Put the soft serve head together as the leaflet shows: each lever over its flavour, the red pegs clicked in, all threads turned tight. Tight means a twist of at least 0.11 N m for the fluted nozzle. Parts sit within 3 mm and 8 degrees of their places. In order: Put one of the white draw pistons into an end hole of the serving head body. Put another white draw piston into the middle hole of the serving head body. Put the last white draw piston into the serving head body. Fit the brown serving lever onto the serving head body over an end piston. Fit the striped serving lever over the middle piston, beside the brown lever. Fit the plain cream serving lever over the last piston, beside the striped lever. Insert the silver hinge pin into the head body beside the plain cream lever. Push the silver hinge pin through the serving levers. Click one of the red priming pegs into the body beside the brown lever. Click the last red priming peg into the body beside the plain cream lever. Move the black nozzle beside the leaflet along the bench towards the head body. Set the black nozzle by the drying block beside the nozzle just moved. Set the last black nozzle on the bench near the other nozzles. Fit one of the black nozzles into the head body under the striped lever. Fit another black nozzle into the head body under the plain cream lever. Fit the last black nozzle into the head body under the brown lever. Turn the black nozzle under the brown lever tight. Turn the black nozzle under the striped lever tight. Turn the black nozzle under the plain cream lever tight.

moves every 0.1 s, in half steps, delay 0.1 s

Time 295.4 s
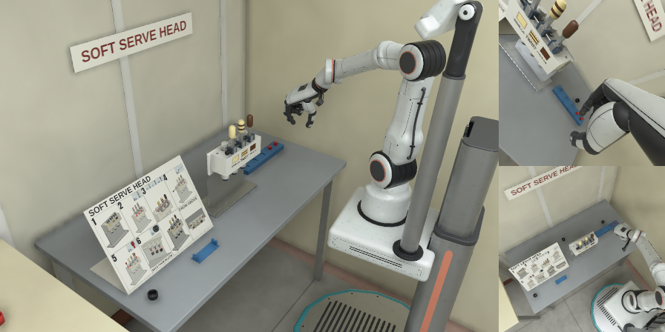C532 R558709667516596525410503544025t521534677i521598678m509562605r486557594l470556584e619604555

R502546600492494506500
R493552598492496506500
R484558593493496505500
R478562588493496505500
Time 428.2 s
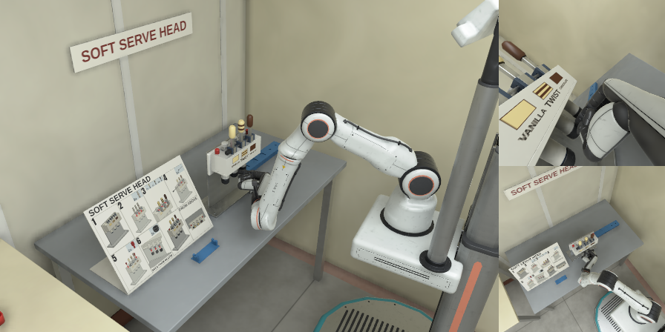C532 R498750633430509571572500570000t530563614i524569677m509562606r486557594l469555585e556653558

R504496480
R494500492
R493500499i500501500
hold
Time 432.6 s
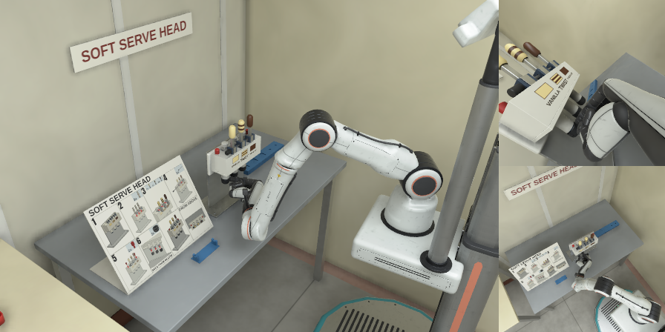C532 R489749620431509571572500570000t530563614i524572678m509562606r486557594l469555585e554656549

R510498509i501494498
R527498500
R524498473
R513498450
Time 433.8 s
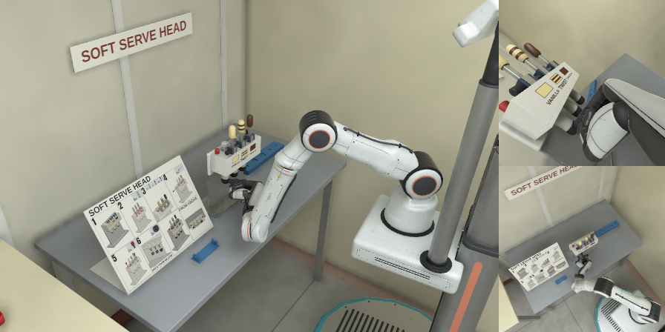C532 R489750618431509572572500570000t530562614i525564675m509562606r486557594l469555585e554656548

R483496519i499504502
R485498516i499505502
R505498512i500499500
R524498503i501495499
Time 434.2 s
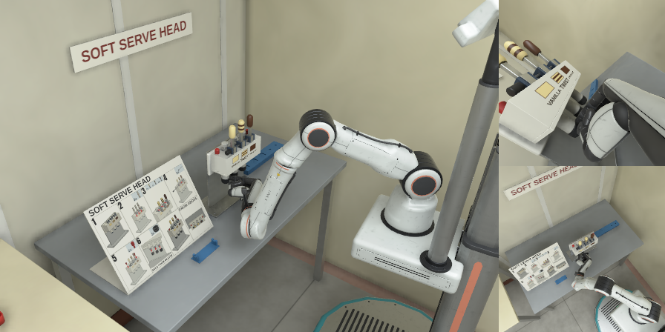C532 R488749621431509571572500570000t530562614i524573678m509562606r486557594l469555585e554656550

R529498480i501497499
R519498461i500499500
R500498470
R487498491i500499500
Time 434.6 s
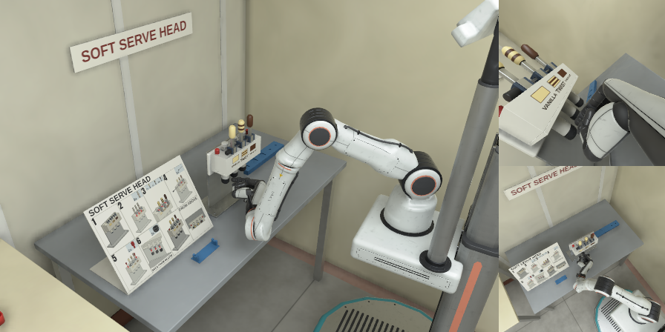C532 R492749618430509571571500570000t530563614i524569677m509562606r486557594l469555585e554654548

R483498507
R489498512
R492498515
R491498516i500499500
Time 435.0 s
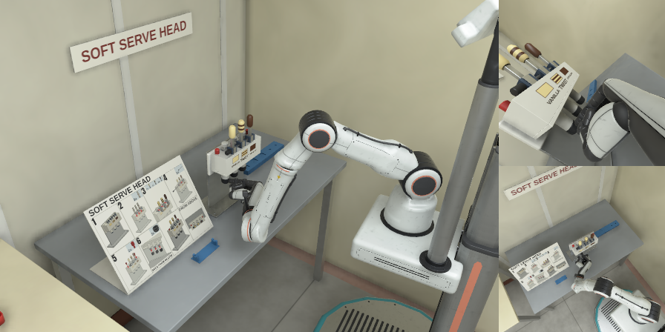C532 R489749617431509572572500570000t530563614i525567677m509562606r486557594l469555585e554656547

R488498516
R488498516i500498499
R487498512
R491498510
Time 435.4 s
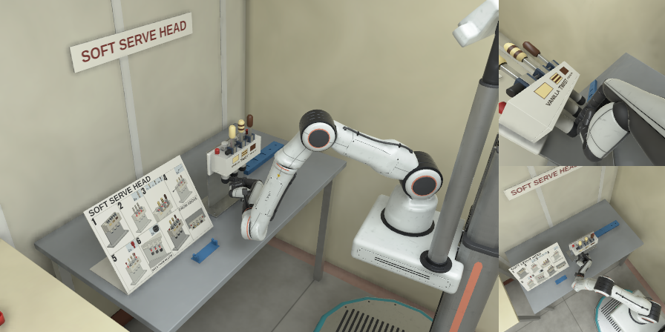C532 R489749620431509572572500569000t530563614i524570677m509562606r486557594l469555585e554656549

R506498505i500498499
R521498500i500498499
R523498486
R518496473i500501501
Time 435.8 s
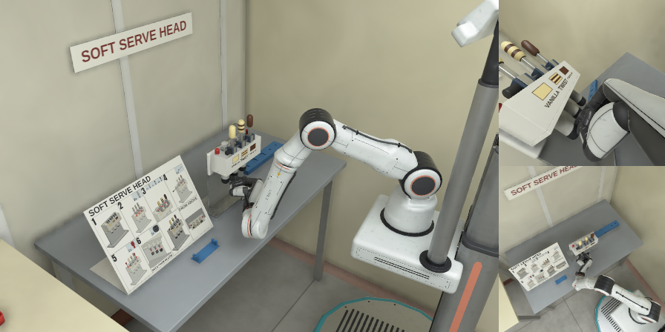C532 R490750622431509571572500570000t530562614i525566676m509562606r486557594l469555585e554655550

R504496477
R494498492i500502501
hold
hold
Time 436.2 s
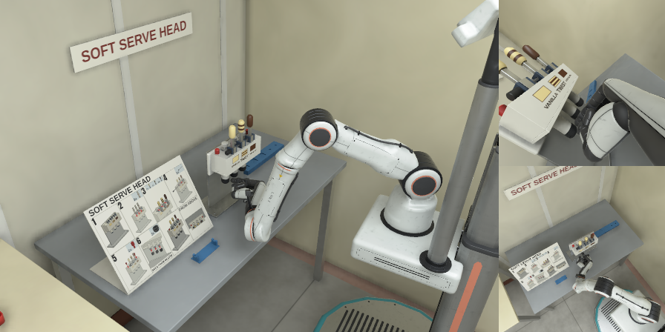C532 R491749618430509571572500570000t530562614i525567677m509562606r486557594l469555585e554655548

R503498500
hold
R500498500
R495498503
R489498506
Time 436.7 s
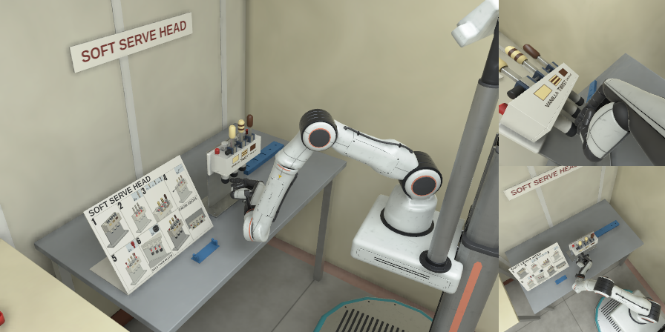C532 R490749618430509571572500570000t530563614i525568677m509562606r486557594l469555585e554655548

R489498509
R488498511
R487498512
R487498512
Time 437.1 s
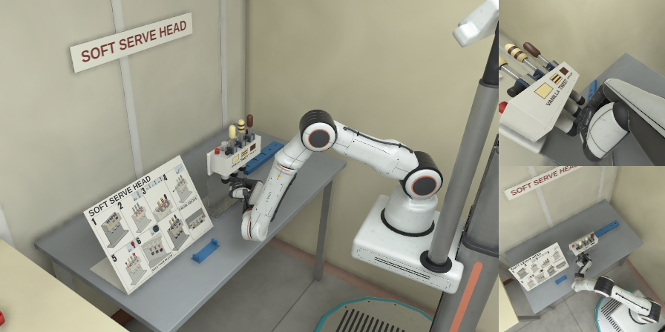C532 R489749619431509572572500569000t530563614i525569677m509562606r486557594l469555585e554656549

R485498514i500498499
R484498512
Ri500496499
R485498508i500498500
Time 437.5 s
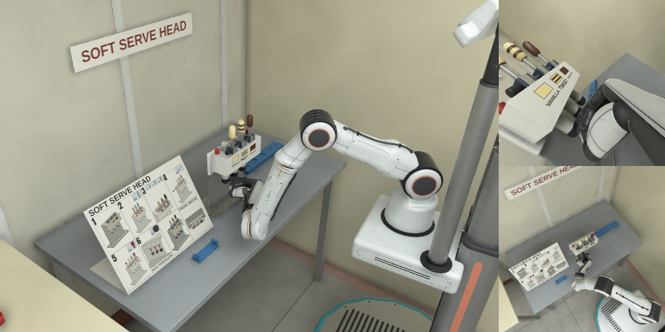C532 R489749620431509572572500569000t530563614i524569677m509562606r486557594l469555585e554656549

Ri500497499
Ri500497499
hold
hold
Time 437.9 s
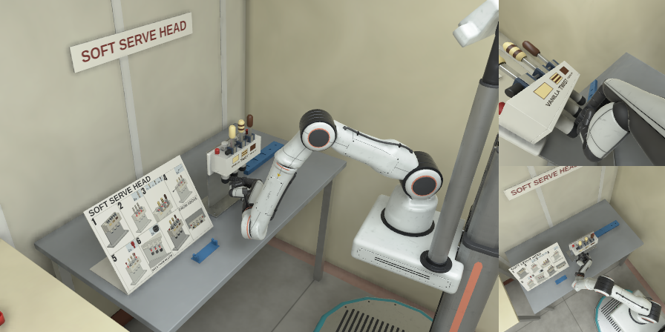C532 R489749621431509572572500569000t530563614i524569677m509562606r486557594l469555585e554656550

R483498507
R482498508
R482498508
R485498511i500496498
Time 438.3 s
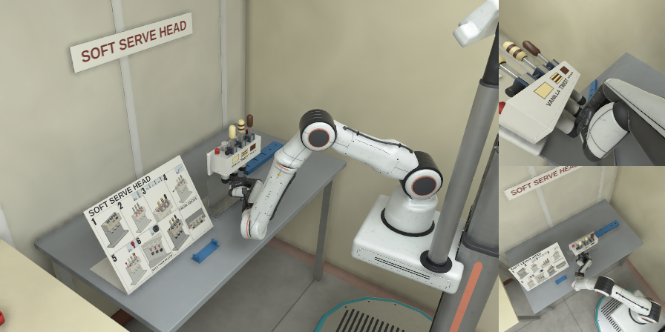C532 R489749621431509572572500569000t530563614i524570677m509562606r486557594l469555585e554656550

R495498512i500495498
R506498511i501494498
R514498502
R521498492i501495498
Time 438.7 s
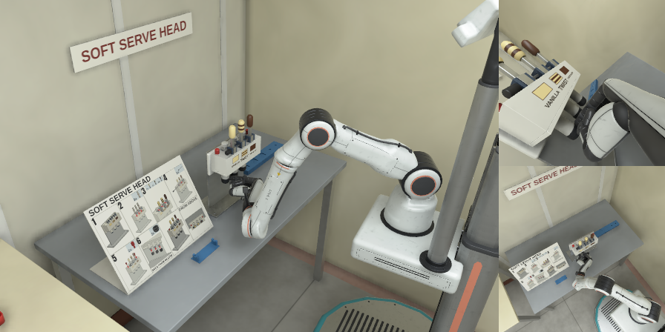C532 R489749622430509571572500570000t530563614i525566676m509562606r486557594l469555585e554656551

R520496480i500499499
R518496471i499504501
R528494466i499505502
R540492461i499503502
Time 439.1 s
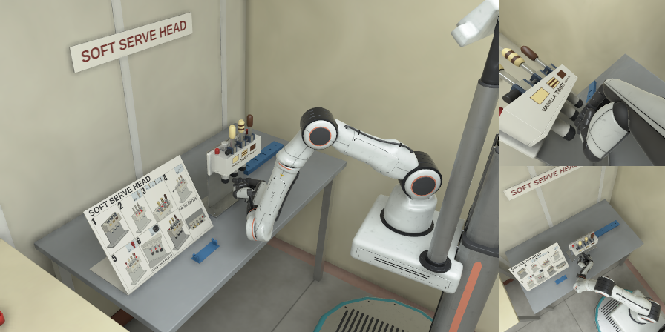C532 R493749617430509571571500570000t530563614i525566676m509562606r486557594l469555585e554654548

R554490454
R563488447
R570486442
R570486442
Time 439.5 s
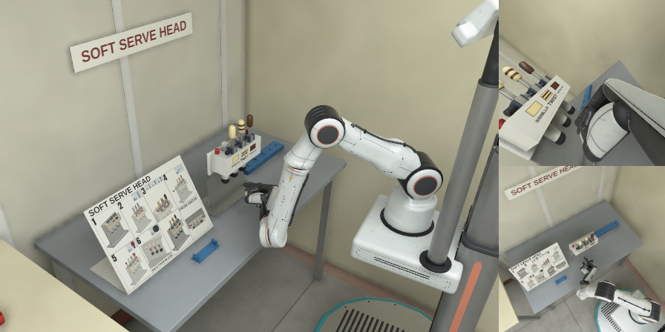C532 R505747606430509571571500570000t530563614i525567676m509562606r486557594l469555585e557649541

R566488444
R562488448
R551490457
R536492471
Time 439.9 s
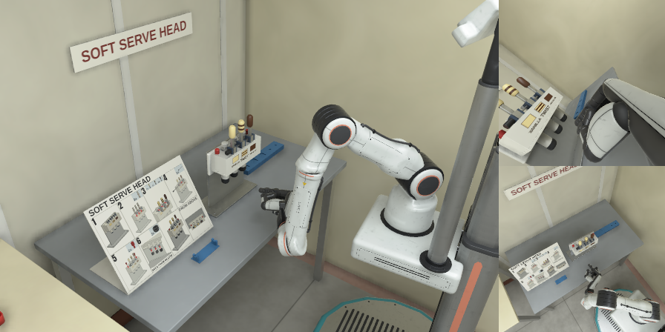C532 R519745594430510571571500570000t530563614i525567676m509562606r486557594l469555585e562644531

R518496486
R508498497
R501500501
hold
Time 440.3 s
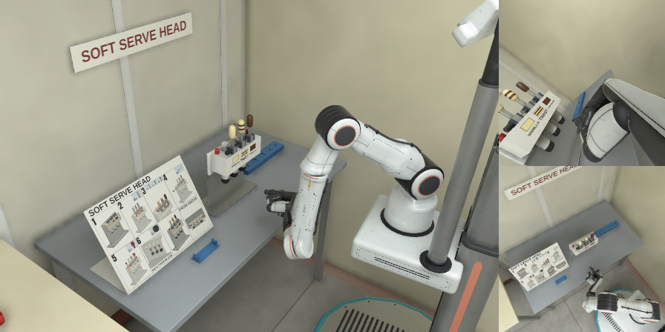C532 R523744591430509571572500570000t530563614i525567676m509562606r486557594l469555585e563642528

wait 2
Rt500501503i499506502m500500501
Rt499498525i499517505m499501516r500498507l500499501
Rt495474554i498550506m498515544r499503537l501496520
Rt493441556i503561502m497555564r497531568l498514554
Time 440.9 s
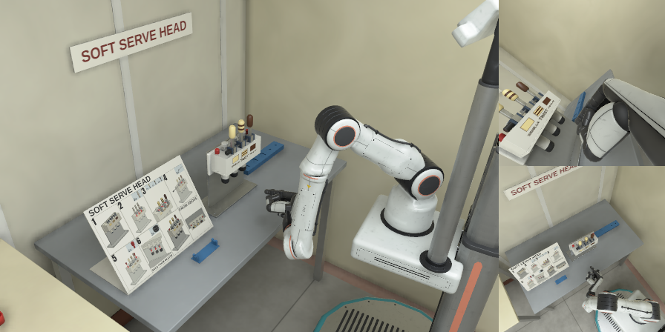C532 R523744591431509571572500570000t530563623i524574679m509561611r486556596l469555585e563643528

Rt494429531i505551497m498581550r495579565l492561564
Rt497454506i503531494m499566521r497578535l491591534
Rt499480497i504517495m500532502r500548507l495566504
Rt499492498i503511497m500510499r501519498l499531491
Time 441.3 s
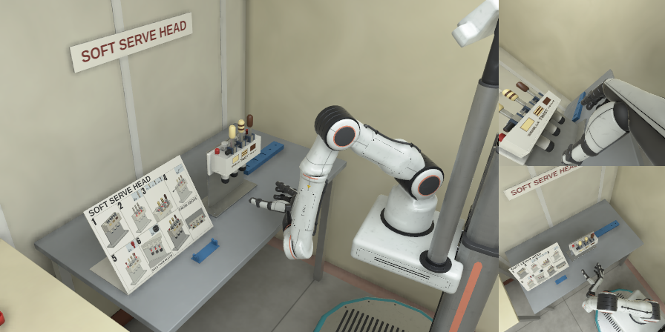C532 R522744592431509571572500570125t522492677i527638680m506639679r481626675l462614656e563643528

Rr501512498l500511495
hold
Rr500504500
hold
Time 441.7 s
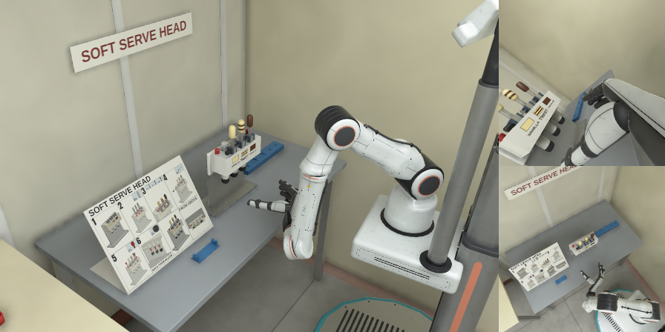C532 R523744591431509571572500570136t521484675i530648677m505649678r483649672l460646647e563643528

hold
hold
hold
hold
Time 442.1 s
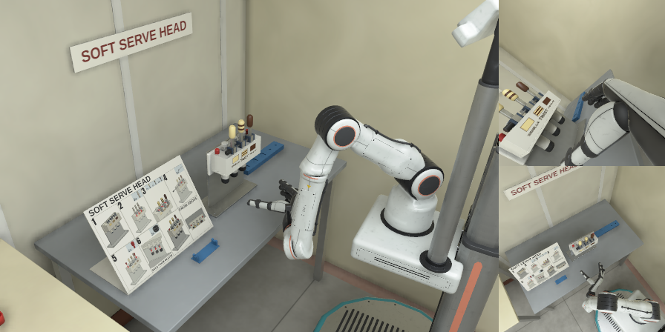C532 R523744591431509571572500570136t521484675i530649677m505649678r483650673l460646647e563643528

hold
hold
hold
